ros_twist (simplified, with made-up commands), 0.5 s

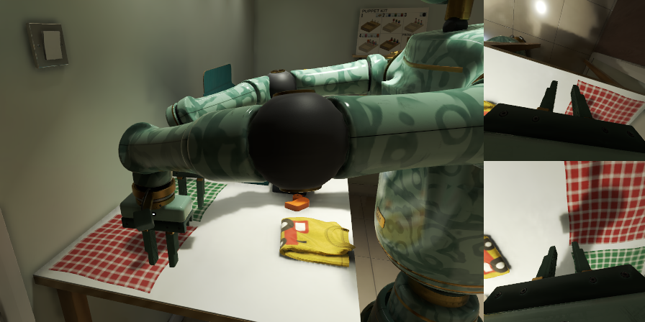R 587 -26 886, 0 -2 -100, 100 -4 1, 30. L 584 191 886, -1 -1 -100, 100 -6 -1, 27. Base. Camera 383 658 1266, 11 -92 -37, -99 -12 0

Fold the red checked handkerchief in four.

right_twist: {linear: {x: 0.029, y: -0.034, z: 0.007}, angular: {x: 0.00, y: 0.00, z: -0.10}}
right_gripper: {position: 0.027}
left_twist: {linear: {x: 0.061, y: -0.037, z: 0.003}, angular: {x: 0.00, y: 0.00, z: -0.08}}
left_gripper: {position: 0.027}
cmd_vel: {linear: {x: 0.000, y: 0.000}, angular: {z: 0.000}}
